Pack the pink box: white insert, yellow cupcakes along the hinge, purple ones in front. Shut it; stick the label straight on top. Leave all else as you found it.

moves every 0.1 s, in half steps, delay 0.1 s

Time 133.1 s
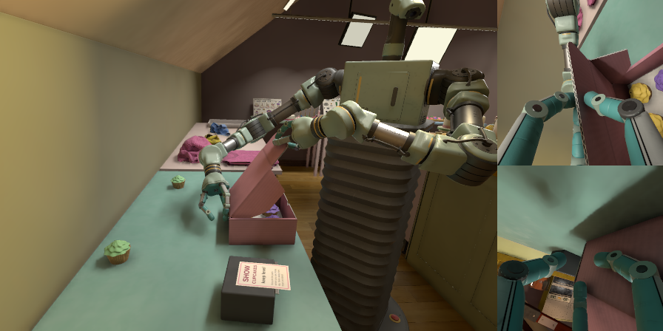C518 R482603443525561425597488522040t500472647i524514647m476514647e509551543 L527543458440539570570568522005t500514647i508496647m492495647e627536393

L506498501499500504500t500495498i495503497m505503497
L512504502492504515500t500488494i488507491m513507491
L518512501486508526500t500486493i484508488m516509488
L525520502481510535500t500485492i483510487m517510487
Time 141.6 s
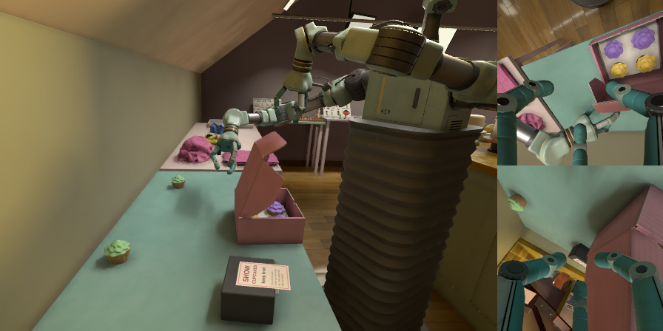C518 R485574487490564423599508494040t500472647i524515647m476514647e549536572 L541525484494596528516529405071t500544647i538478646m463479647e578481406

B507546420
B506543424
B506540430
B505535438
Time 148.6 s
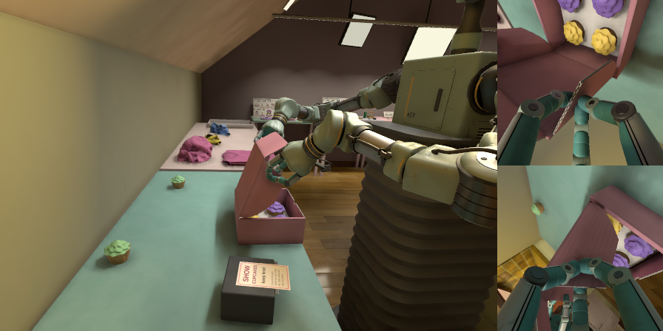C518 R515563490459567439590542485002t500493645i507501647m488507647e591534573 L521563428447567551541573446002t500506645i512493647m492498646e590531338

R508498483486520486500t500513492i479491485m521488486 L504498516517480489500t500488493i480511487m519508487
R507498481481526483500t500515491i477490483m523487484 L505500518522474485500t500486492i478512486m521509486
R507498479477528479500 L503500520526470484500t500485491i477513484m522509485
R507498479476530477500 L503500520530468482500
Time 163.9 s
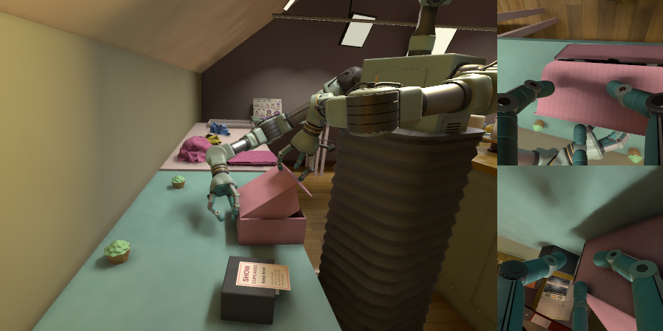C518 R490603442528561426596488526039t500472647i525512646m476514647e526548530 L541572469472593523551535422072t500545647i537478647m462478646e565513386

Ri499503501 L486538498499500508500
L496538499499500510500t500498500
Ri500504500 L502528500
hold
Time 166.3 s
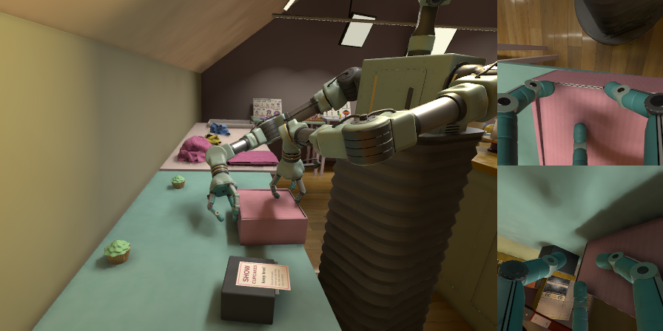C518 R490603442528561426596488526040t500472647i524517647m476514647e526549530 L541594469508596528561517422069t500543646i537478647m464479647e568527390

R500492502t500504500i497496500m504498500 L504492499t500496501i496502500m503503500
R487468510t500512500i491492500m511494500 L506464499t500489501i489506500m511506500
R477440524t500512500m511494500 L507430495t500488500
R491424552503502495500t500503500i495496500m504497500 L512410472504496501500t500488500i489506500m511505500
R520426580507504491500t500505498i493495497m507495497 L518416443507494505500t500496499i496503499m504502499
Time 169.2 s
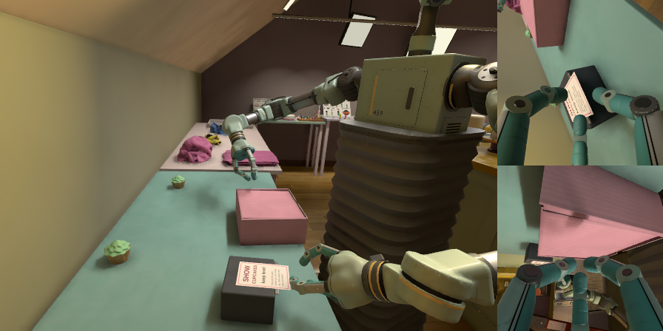C518 R507582480535567434592463512011t500486647i512506647m488507647e535530568 L535595365444552565565576495036t500526647i522487646m477487646e635545339

hold
R500498502
L500498502
hold
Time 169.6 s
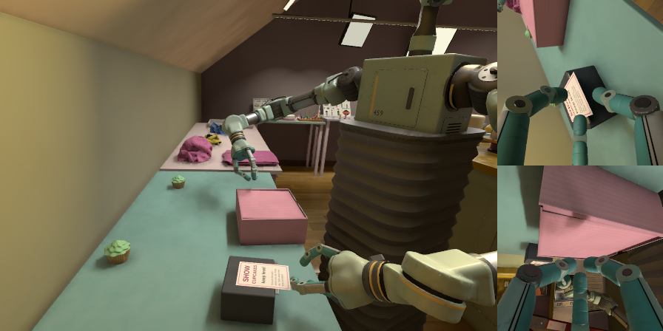C518 R507582480535567434592463512011t500486647i512506647m488507647e535530568 L535595365444552565565576495036t500526647i522487646m477487646e635545339

hold
hold
L483504509
L466512517500500502500
L455518525
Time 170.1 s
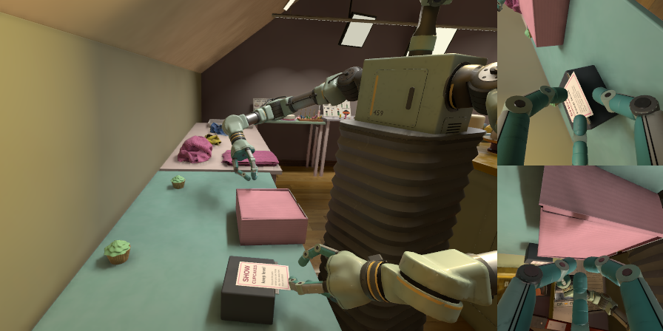C518 R507582480535567434592463512011t500486647i512506647m488507647e535530568 L532596366444552565565576495036t500526647i522487646m477487646e632546341

L459520526
L467516525
L475512520
L488506512
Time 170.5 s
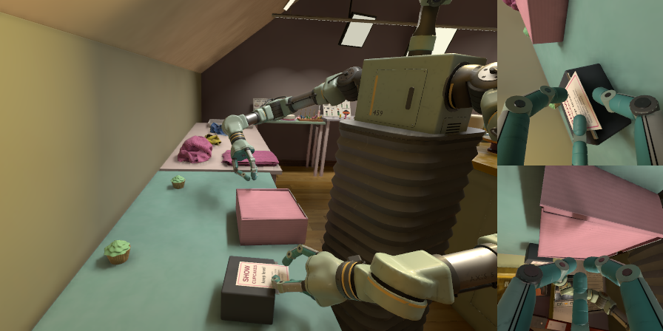C518 R507582480535567434592463512011t500486647i512506647m488507647e535530568 L525599371444551565564576495036t500526647i522487646m479486646e625549345

hold
R502498500 Lm498503501
Lm497503501
Lm497504501
Lt500495500i497502500m500505501
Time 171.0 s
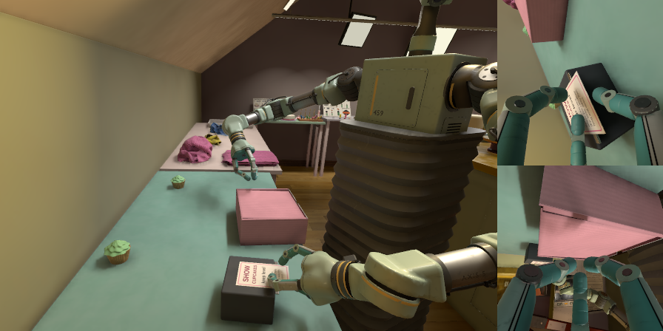C518 R507582480535567434592463512011t500486647i512506647m488507647e535530568 L524600371444551565564577495035t500526647i522487646m480485646e624549345

Lm502505501
Lt500495500i496502500
Lt500495500i496502500m503505500
Lt500495500m504506500
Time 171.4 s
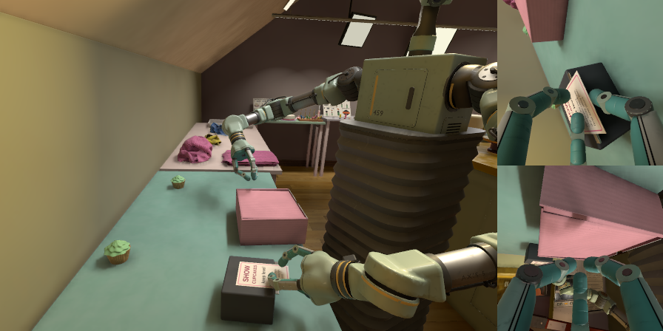C518 R507582480535567434592463512011t500486647i512506647m488507647e535530568 L524600371444551565564577495026t500520647i518489646m482486647e624549345

Lt500495500i496502501
Lt500495500i496502500m504507499
Lt500495500i496503500m504507499
Lt500495500i495503500m504507499
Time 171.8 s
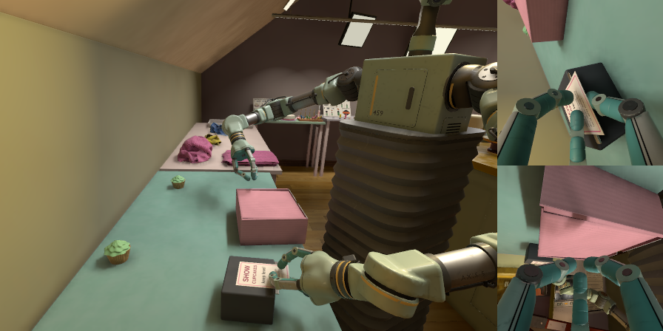C518 R507582480535567434592463512011t500486647i512506647m488507647e535530568 L524600371444551565564577495016t500513647i514492647m486487647e624549345

Lt500495500i495503500m504507499
Lt500495500i495503500m505508499
Lt500494500i495503500
Li495503500m505508499
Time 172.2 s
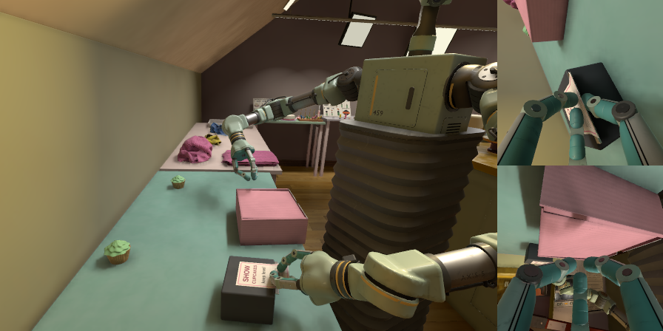C518 R507582480535567434592463512011t500486647i512506647m488507647e535530568 L524599371444551565564577495008t500508648i509494648m489488649e624549345

Li499501499m506509498
Lt500498499m507510498
Lt500494497i494504497m505509496
L503502504t500491496i489507495m507511494
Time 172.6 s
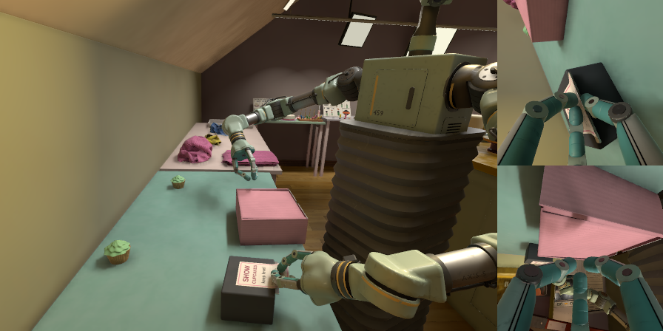C518 R507582480535567434592463512011t500486647i512506647m488507647e535530568 L524599371443551565564577495005t500507648i509494647m492489649e624549345

Lt500488494i485510492m510513491
L505496503m510513492
L512468502
L522434501
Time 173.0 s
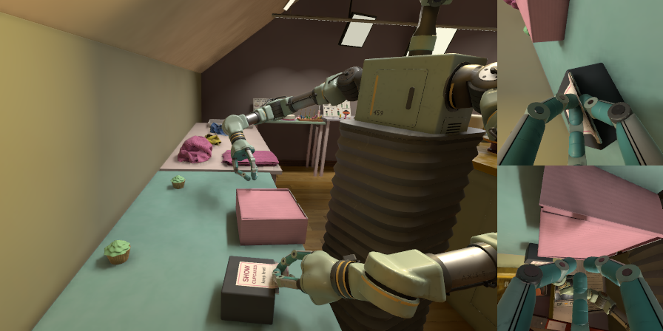C518 R507582480535567434592463512011t500486647i512506647m488507647e535530568 L525598371444551565564576495000t500505647i507495648m495492646e625549345

L529396502t500491495i489507493m507509494e537444452
R504496499500500500500 L526378510500498500500t500492496i491506495m506507496
L519390546
L510414583500496500500
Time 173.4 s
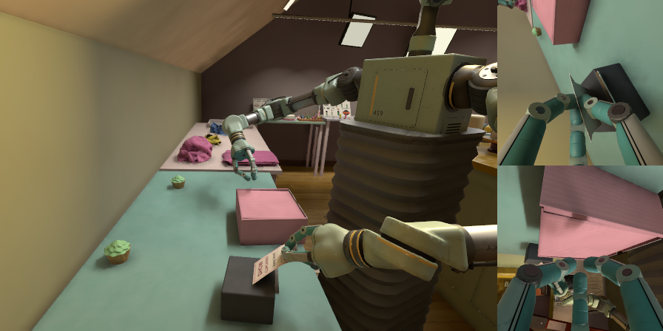C518 R507582480535567434592463512011t500486647i512506647m488507647e535530568 L529580373443552564564576496000t500506647i507495648m495493646e632538336

L503444615502496500500i491506494
L496464628500494500500
L495478634502492500500
L496482636500492500500
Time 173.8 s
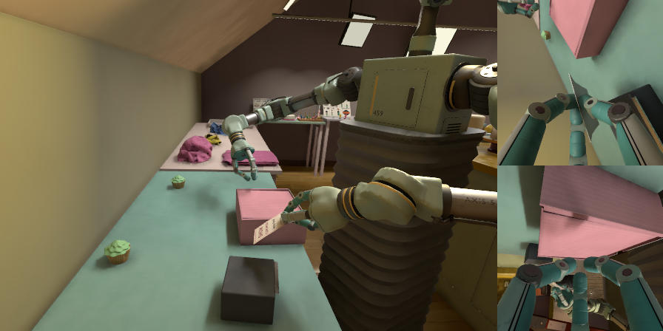C518 R507582480535567434592463512011t500486647i512506647m488507647e535530568 L528572395441552562565576498000t500506647i507495647m495492647e629535336

L498482636502490500500
L498480636500490500500
L498480636502490500500
L496480636500490500500
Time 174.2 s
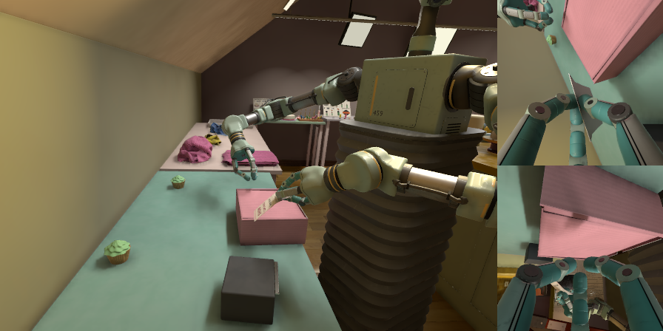C518 R507582480535567434592463512011t500486647i512506647m488507647e535530568 L527569419438552559565576502000t500506647i507495647m495492647e619540341

L495482634500490500500
L495480634500490502500
L497486632502490500500
L498496628502492500500
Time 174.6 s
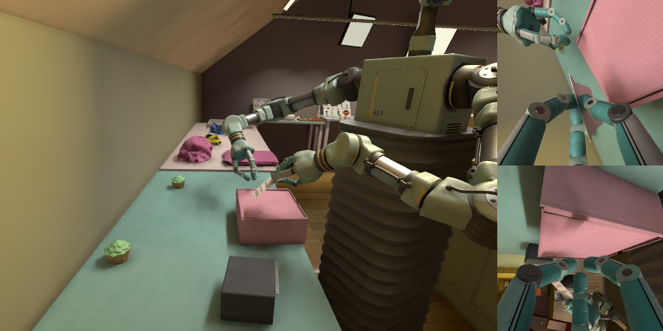C518 R506582480535567434592463512011t500486647i512506647m488507647e535530568 L526567443435552555565576505000t500506647i507495647m495492647e607552357

L499518601500494500500
L500536569
L503534532500498500500
L504516512
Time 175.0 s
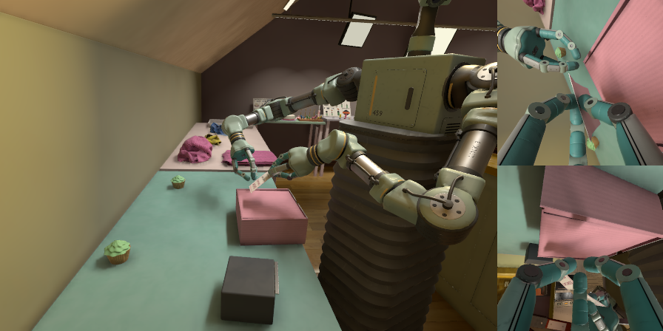C518 R506582480535567434592463512011t500486647i512506647m488507647e535530568 L525571458433552553565576507000t500506647i507495647m495492647e602561371

hold
hold
hold
R507502479 L504518499504498501500
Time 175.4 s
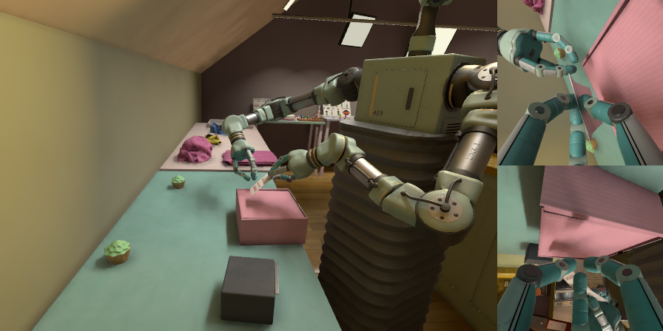C518 R507582480535567434592463512011t500486647i512506647m488507647e535530568 L525572458433552554565576508000t500506647i507495647m495492647e602561371

R512508456 L508536497510496503500
R517512437 L514552496514496502500
R518512433 L516550496512496502500
R517510435 L520546499
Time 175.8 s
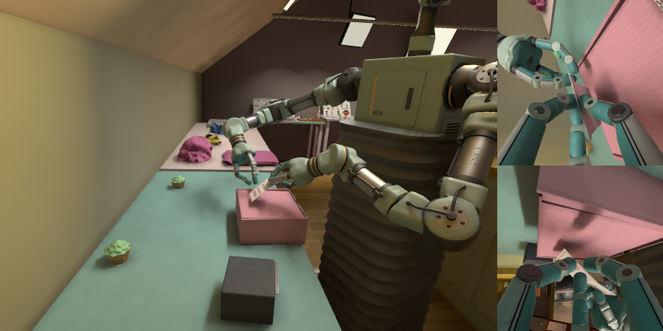C518 R508584473535567434592463512011t500486647i512506647m488507647e534533564 L526578458432548555564576513000t500506647i507495647m495492647e608565372

R517512437 L522542501504498501500
R515514439 L523540503
R518518443 L521536503
R516524457502500500500 L514524502
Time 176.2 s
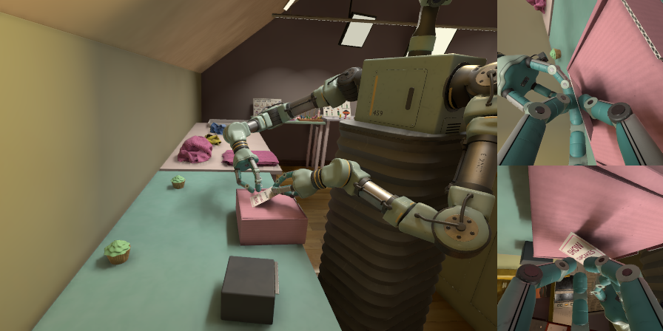C518 R511587460536567434592463512011t500486647i512506647m488507647e531538556 L530587459431546556563576516000t500506647i507495647m495492647e616571374

R514530474
R510532488
R508528497 L502498500
R504522501
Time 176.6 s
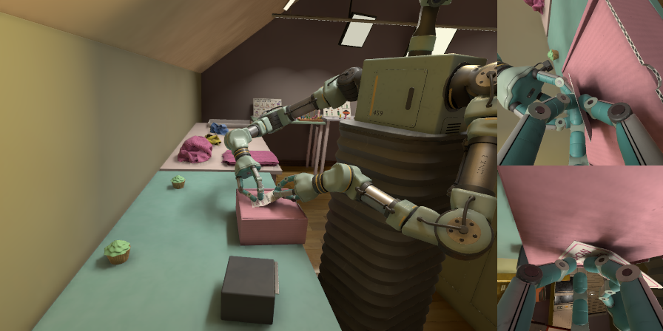C518 R513593457536567435592462512011t500487646i512506647m488507647e531542552 L530589459431546556563576516000t500506647i507495647m495492647e618572374

R502518502 Li491505495
R504514501500500500500t500497501i501500500
R504512499t500494503
Rt500491504
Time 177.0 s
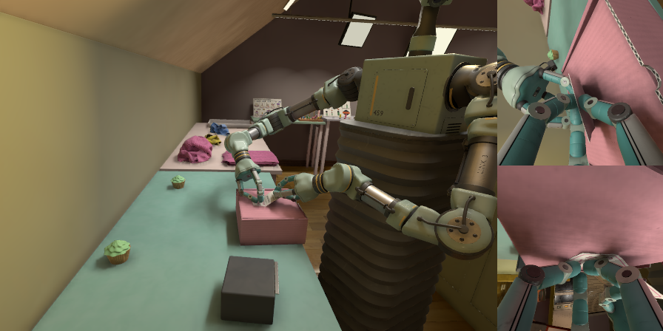C518 R513594457536566434592463512006t500493643i508508645m488507647e531543552 L530589459431546556563576516000t500506647i507495647m495492647e617572374

Rt500490505i505499502
Rt500488505i506499502
Rt500487506i507498503
Rt500485506
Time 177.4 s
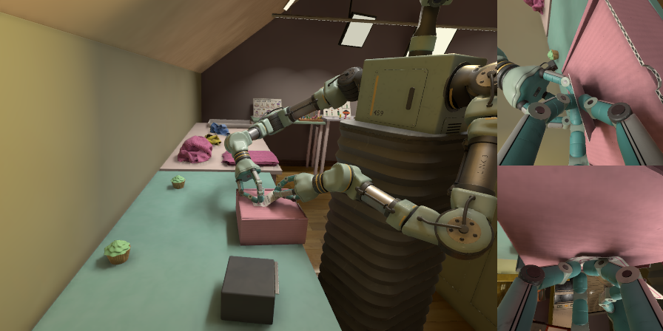C518 R513594457536566434592462512006t500492643i509508645m488507647e531543552 L530589459431546556563576516000t500506647i507495647m495492647e617572374

Rt500484507i508498503 L500498498
Rt500483507i509499503
Rt500482507i510499503
Rt500481507i510499503 L502498498
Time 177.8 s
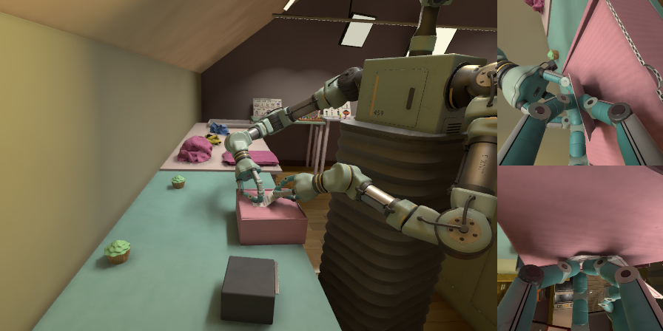C518 R513594457536566434592462512006t500491644i509507646m488507647e531543552 L530589459431546556563576516000t500506647i507495647m495492647e617572374

Rt500481507i511499503
Rt500480507i511500503
Rt500479507i512500503
Rt500479508 Lt500496498i495502498m503504498
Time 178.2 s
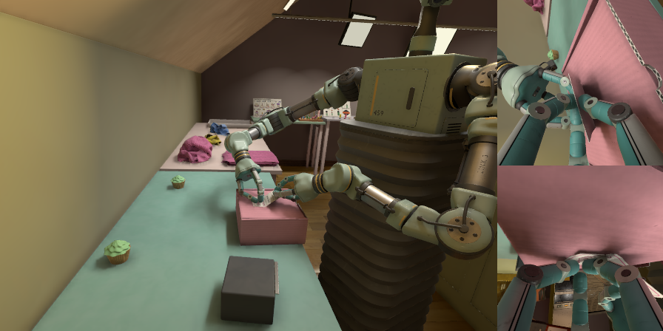C518 R513594457536566434592462512008t500490644i510506646m488507647e531543552 L530589459431546556563576516000t500506647i507495647m495492647e617572374

Rt500478508i512501504 Lt500499500i499500500m501500500
Rt500478508i512501504 Lt500502500i501499500m499499500
Rt500478508 Lt500503500i502499500m497499500
Rt500478507 Lt500504499i503498499m496499499
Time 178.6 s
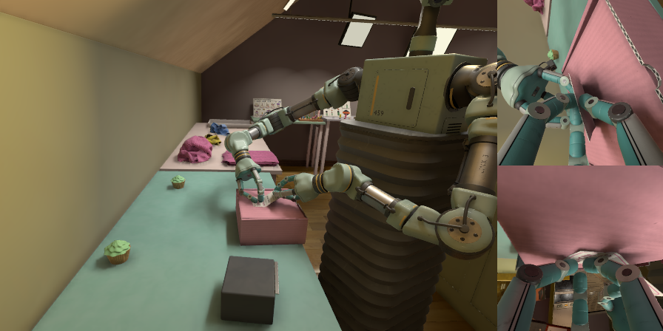C518 R513594457536566434592462512009t500488645i511506646m488507647e531542552 L530589458431546556563576516003t500508648i508494648m493491647e617572374

Ri512502504 Lt500509499i506497499m493498499
Lt500515498i510495499m489496500
Rt500478507 Lt500514498m492498500
Lt500510498i505498500
